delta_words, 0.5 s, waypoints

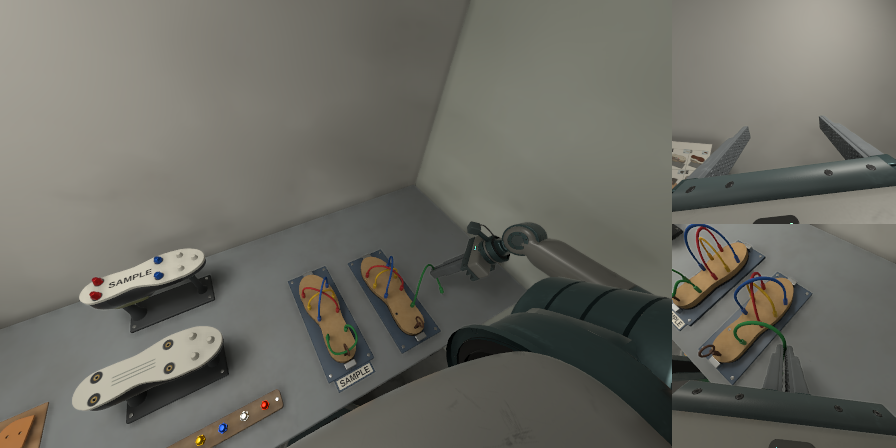R 307 683 406, -49 86 17, 52 13 85, 5. L -626 246 28, -37 7 93, 88 -28 37, 128. Base. Head -27 49. Camera 1601, 0 75 66, 100 0 0

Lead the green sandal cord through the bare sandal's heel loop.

R right 15 down 5 near 40 tipnear 25 cw 41 tipleft 4 close 5 L near 1 tipaway 0 B500500500
